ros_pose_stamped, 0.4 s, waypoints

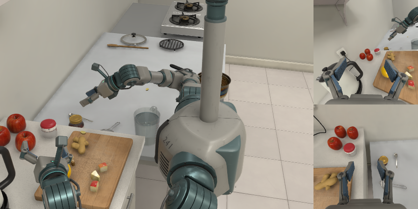R 462 -372 1046, 81 -3 -59, -6 -100 -3, 62. L 444 94 1177, 51 -86 -7, -80 -44 -41, 96. Base. Camera 73 835 1828, 7 -84 -54, -99 -11 3
right_pose: {position: {x: 0.4615, y: -0.3719, z: 1.0460}, orientation: {x: 0.890, y: -0.033, z: 0.455, w: 0.002}}
right_gripper: {position: 0.0624}
left_pose: {position: {x: 0.4439, y: 0.0936, z: 1.1772}, orientation: {x: 0.545, y: -0.489, z: 0.649, w: 0.206}}
left_gripper: {position: 0.0960}
base: {forward: 0.0000, left: 0.0000, turn_left: 0.000}

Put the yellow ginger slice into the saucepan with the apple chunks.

right_pose: {position: {x: 0.4645, y: -0.3388, z: 1.0217}, orientation: {x: 0.932, y: -0.097, z: 0.348, w: 0.017}}
right_gripper: {position: 0.0494}
left_pose: {position: {x: 0.4436, y: 0.0937, z: 1.1770}, orientation: {x: 0.544, y: -0.489, z: 0.649, w: 0.207}}
